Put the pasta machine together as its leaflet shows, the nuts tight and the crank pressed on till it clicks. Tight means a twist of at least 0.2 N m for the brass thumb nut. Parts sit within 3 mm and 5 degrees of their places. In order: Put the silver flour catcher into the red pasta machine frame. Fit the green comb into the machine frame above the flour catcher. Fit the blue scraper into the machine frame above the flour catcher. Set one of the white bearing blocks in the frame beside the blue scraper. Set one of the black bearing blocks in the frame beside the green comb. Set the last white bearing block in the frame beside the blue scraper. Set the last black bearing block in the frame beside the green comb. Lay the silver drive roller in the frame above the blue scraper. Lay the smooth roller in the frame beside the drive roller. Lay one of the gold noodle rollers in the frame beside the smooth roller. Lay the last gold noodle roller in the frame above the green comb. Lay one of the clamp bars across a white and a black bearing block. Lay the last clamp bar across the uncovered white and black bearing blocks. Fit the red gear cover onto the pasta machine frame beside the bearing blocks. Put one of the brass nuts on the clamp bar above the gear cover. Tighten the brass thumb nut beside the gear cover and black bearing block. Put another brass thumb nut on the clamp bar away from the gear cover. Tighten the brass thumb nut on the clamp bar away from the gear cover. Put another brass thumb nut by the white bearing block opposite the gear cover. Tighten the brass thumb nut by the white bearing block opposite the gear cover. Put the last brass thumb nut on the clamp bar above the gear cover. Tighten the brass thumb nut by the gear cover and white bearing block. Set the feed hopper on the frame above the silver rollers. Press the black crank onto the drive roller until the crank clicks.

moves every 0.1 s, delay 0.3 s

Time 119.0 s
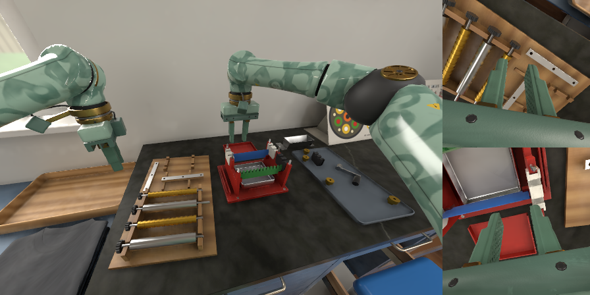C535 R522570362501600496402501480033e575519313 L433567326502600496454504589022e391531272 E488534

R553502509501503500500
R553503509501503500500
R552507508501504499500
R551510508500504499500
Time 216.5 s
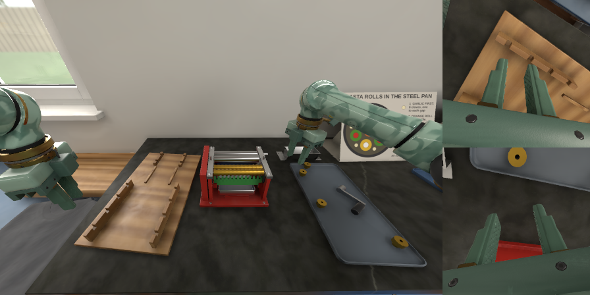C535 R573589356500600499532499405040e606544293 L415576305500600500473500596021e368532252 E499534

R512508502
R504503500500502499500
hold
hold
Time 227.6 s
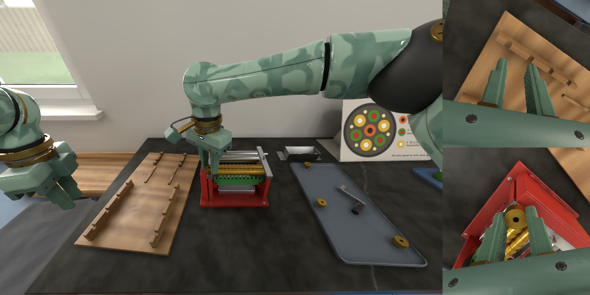C534 R494574328501600499412501548024e558507298 L415576305500600500473500596021e368532252 E499534

R498500499500443500500
R500500500500443500500
R501500500500445500500
R501500499500445500500
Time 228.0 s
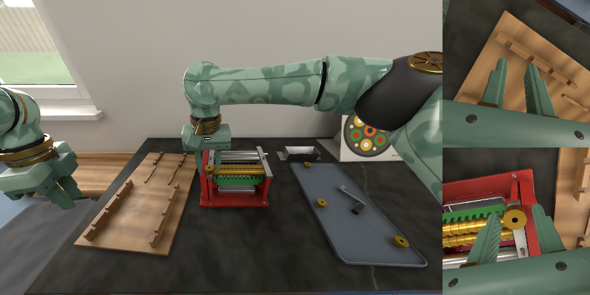C534 R493574328500600499404500472034e560516301 L415576305500600500473500596021e368532252 E499534

R500500499500444500500
R500500499500445500500
R500500499500445500500
R500500499501445500500
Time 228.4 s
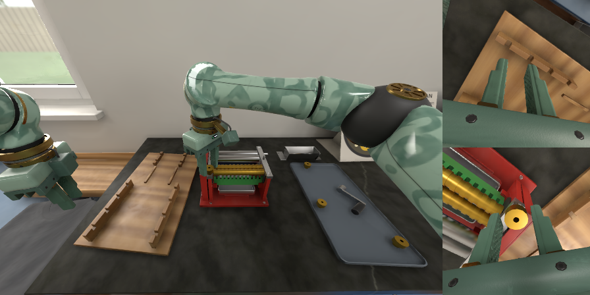C534 R493574328500600499454499411035e561525304 L415576305500600500473500596021e368532252 E499534

R500500499501444500500
R500500499500444499500e493522503
R500500500500445499500
R500500500500445500500
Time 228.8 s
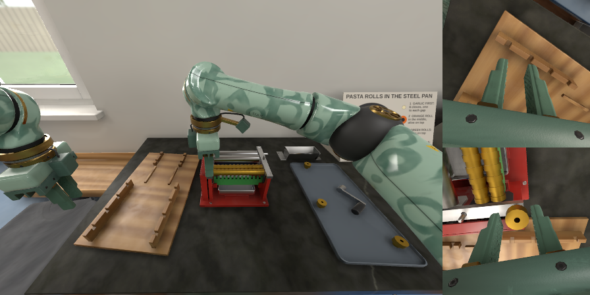C534 R493574328500600499534499406035e561533306 L415576305500600500473500596021e368532252 E499534

R500500499500445500500e498508500
R500500499501445500500e499503500
R500499499501446500500e499501500
R500499499500445500500e499501500
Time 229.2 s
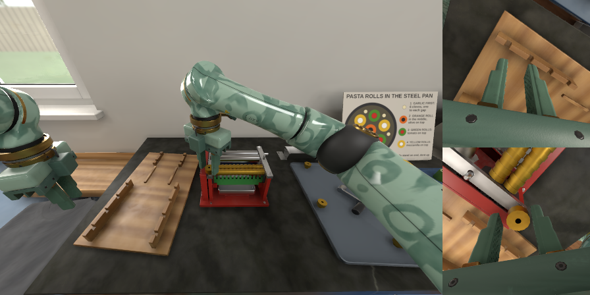C535 R493574328500600499595499469035e558540307 L415576305500600500473500596021e368532252 E499534

R501499500500445500500e501499500
R501500500500444501500e502499500
R500500500500445501500e501499500
R500499499500445500500e500500500
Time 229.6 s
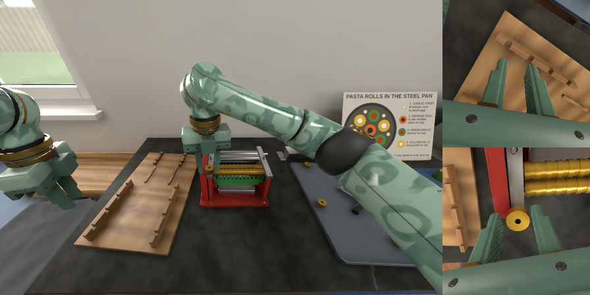C534 R493574328500600499593500538035e558541307 L415576305500600500473500596021e368532252 E499534

R500499499500445500500e500500500
R500499500500451500500e500499500
R501500500500462500479
R500500499500492500500
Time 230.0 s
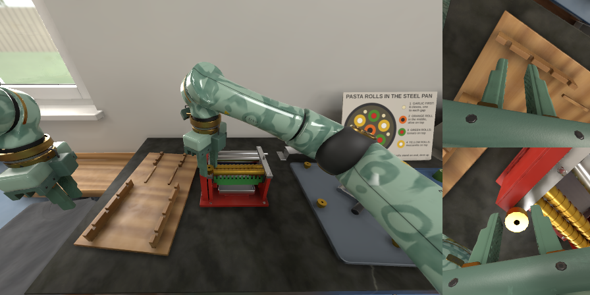C535 R493574328500600499537501593035e558540307 L415576305500600500473500596021e368532252 E499534

R500500500500523500500
R500500500500544500500
R500500500500553500500
R500500500500557500500
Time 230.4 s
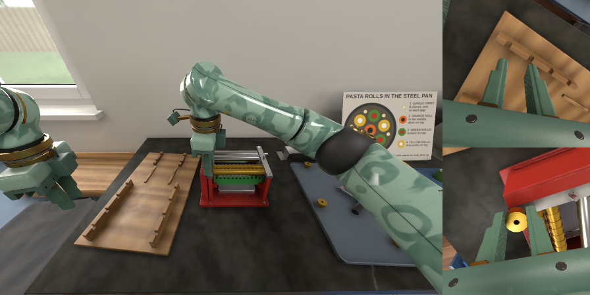C534 R493574328500600499522501597024e558539307 L415576305500600500473500596021e368532252 E499534

R500500500500557500500
R500500499500557500500
R500500499500557500500
R499499499500556500500
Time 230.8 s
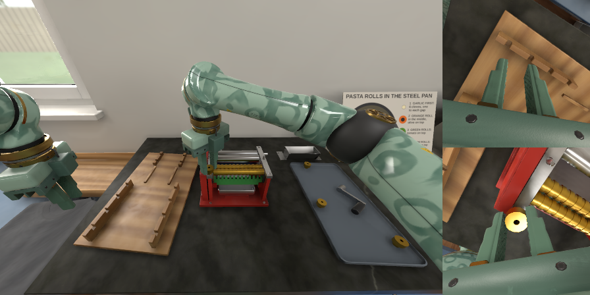C534 R493574328500600499585501552024e561530306 L415576305500600500473500596021e368532252 E499534

R499499499500556500500
R499499499500557500500
R498499499500557500500
R498499499500556500500e495477491
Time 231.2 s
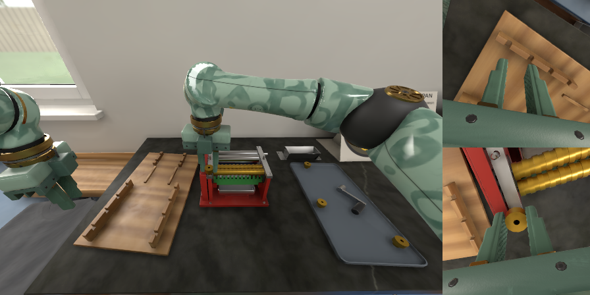C534 R494574328500600499596500472024e561521303 L415576305500600500473500596021e368532252 E499534

R498499500500556500500
R497499500500556500500
R497499500500557501500
R497499501500557501500e495487493
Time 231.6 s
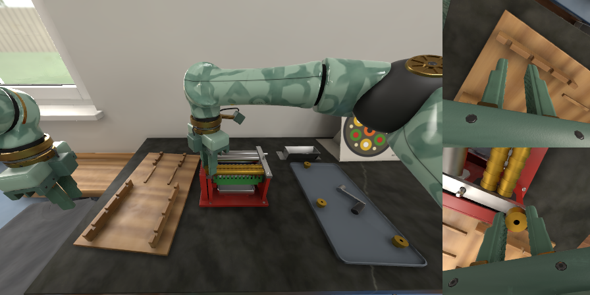C534 R494574328500600499545499411024e560512300 L415576305500600500473500596021e368532252 E499534

R497499501500557501500e496494497
R497499501500557501500e499498499
R497499501500557501500e499501501
R497499502500557501500e499500500
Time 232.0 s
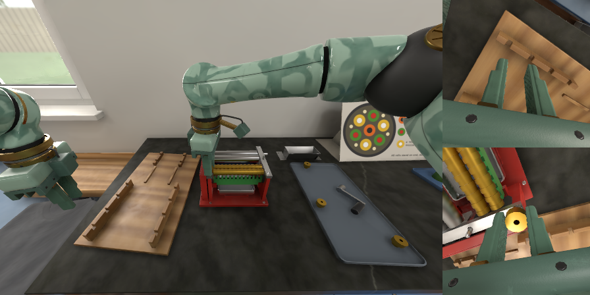C534 R494574328501600499464499407024e557507297 L415576305500600500473500596021e368532252 E499534

R497499502500556501500e499500500
R498499502500556501500e500501501
R498499502501557501500e502503502
R498499502501557500500e500502501
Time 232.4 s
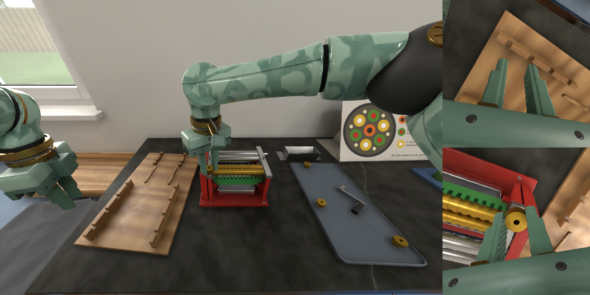C534 R494574328501600499404500473024e557506297 L415576305500600500473500596021e368532252 E499534

R498499503501555501500e499500500
R499499502501549501500e499499500
R499499502501541500500
R499499502501524500500
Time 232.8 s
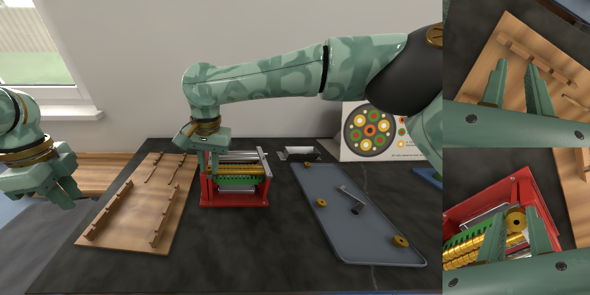C534 R493574328500600499410501543024e557507297 L415576305500600500473500596021e368532252 E499534

R499499502501509500500
hold
hold
R500500500500500500500
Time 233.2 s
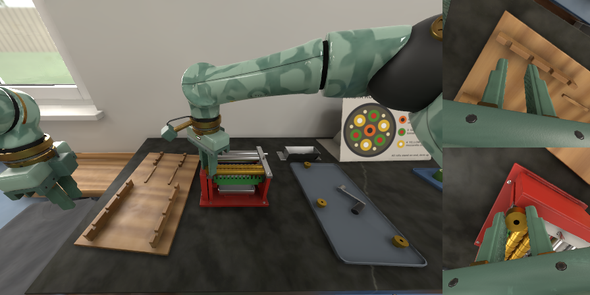C534 R493574328500600499434501575024e556505296 L415576305500600500473500596021e368532252 E499534

hold
hold
hold
R500500500500500500500
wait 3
R500499501501483500515
R500499502501465500511
R500500501500453500500
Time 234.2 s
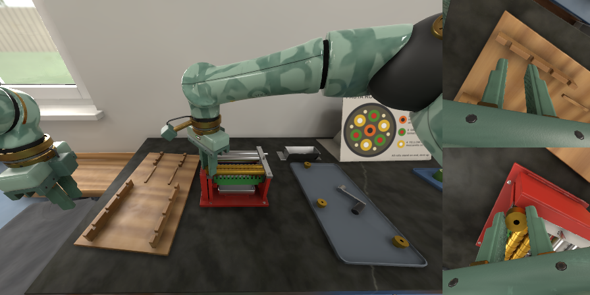C534 R493574328500600498434501575024e557505296 L415576305500600500473500596021e368532252 E499534

R500500500500447500500
R500500500500444500500
R500500499500443500500
R500500499500443500500
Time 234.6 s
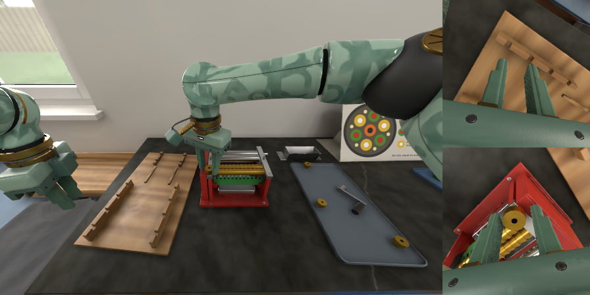C535 R493574328500600499406501533035e559512299 L415576305500600500473500596021e368532252 E499534

R500500499500443500500
R500500500500444500500
R500500499500444500500
R500500499500443500500
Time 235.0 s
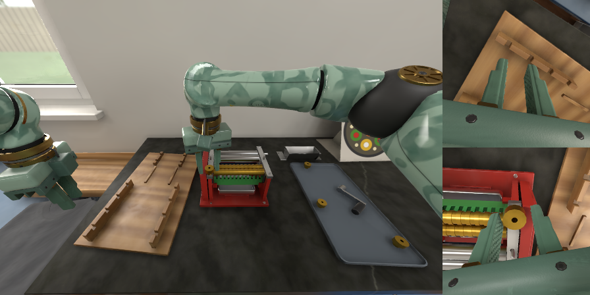C534 R493574328500600499418499443035e561521303 L415576305500600500473500596021e368532252 E499534

R500500499500443500500
R500500499501443500500
R500500499501443500500
R501500499500444500500e495523503
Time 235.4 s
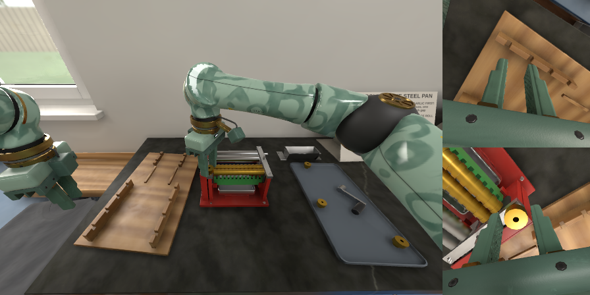C534 R493574328500600498475498403035e561529305 L415576305500600500473500596021e368532252 E499534

R501500500500444500500
R500500500501444500500
R500500499501443500500e497509500
R500500499500443500500e499500500
